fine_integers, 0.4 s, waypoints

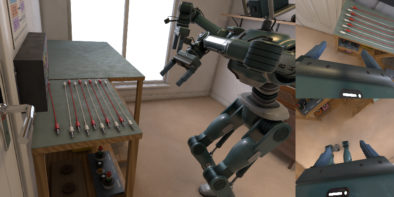R 379 -194 237, 7 -1 -100, -3 -100 1, 90. L 490 149 184, 67 24 -71, 34 -94 0, 110. Base. Camera 731 940 448, -18 -90 -41, -98 15 11
37874,-19357,23653,31266,-490,1144,9040,49034,14870,18416,-27477,-4744,-11366,11000,0,0,0

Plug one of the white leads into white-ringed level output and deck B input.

41796,-18481,21620,30355,-2128,5063,3240,49034,14868,18404,-27481,-4744,-11361,11000,0,1,0
